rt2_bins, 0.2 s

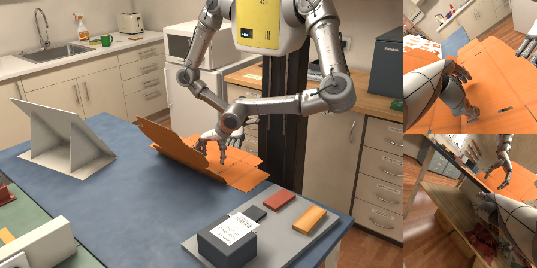R 255 -11 747, 32 15 -93, 85 39 36, 40, tips 30 104 101, 29 155 105, 5 165 110, -19 157 105. L 493 61 881, -1 -1 -100, -11 99 -1, 75, tips 11 -6 134, 25 -97 136, 6 -96 135, -12 -98 131. Base. Camera 1377 886 1592, -63 -63 -45, -68 73 -6

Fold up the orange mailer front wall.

0 128 128 128 128 128 128 159 128 128 128 128 128 128 128 128 128 128 128 128 128 126 114 128 128 128 72 128 128 128 128 128 128 128 128 128 128 128 128 128 128 128
